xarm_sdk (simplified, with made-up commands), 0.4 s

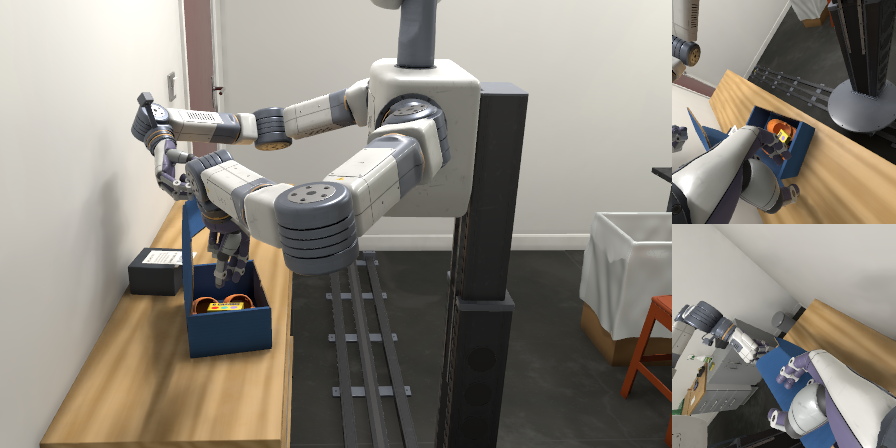R 475 -28 324, -92 34 -22, 40 75 -53, 36, tips 15 21 124, 24 72 126, 6 72 125, -10 40 66, -21 39 60. L 398 190 207, 19 15 -97, 27 94 20, 35, tips 15 -22 125, 24 -72 125, 6 -72 125, -10 -40 66, -21 -39 60. Base. Camera 218 1297 730, -2 -94 -35, -100 1 1
right.set_servo_cartesian([475.1, -27.6, 324.1, -112.6, -55.3, 88.7])
right.set_gripper_position(316)
right.move_thumb(15.3, 21.4, 124.5)
right.move_index(24.1, 72.3, 125.8)
right.move_middle(6.5, 72.1, 125.0)
right.move_ring(-9.8, 40.0, 65.8)
right.move_little(-21.5, 39.1, 59.8)
left.set_servo_cartesian([397.6, 190.1, 207.4, 168.2, 8.2, 162.6])
left.set_gripper_position(310)
left.move_thumb(14.9, -22.1, 124.7)
left.move_index(23.5, -72.2, 125.2)
left.move_middle(6.2, -71.9, 125.3)
left.move_ring(-10.1, -40.0, 66.2)
left.move_little(-21.3, -39.1, 59.6)
base.move(0.0, 0.0, 0.0)

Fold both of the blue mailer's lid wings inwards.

right.set_servo_cartesian([485.8, -31.5, 313.6, -117.7, -37.8, 90.1])
right.move_thumb(15.4, 21.3, 124.5)
right.move_index(24.1, 72.2, 125.8)
right.move_middle(6.5, 72.2, 125.0)
right.move_ring(-9.9, 40.1, 66.2)
right.move_little(-21.3, 39.1, 60.2)
left.set_servo_cartesian([407.4, 191.1, 216.6, 167.6, 11.0, 158.8])
left.set_gripper_position(312)
left.move_thumb(15.1, -21.8, 125.0)
left.move_index(23.5, -72.4, 125.2)
left.move_middle(6.1, -72.4, 124.9)
left.move_ring(-10.4, -40.1, 66.6)
left.move_little(-20.9, -39.0, 60.4)
base.move(0.0, 0.2, 0.0)
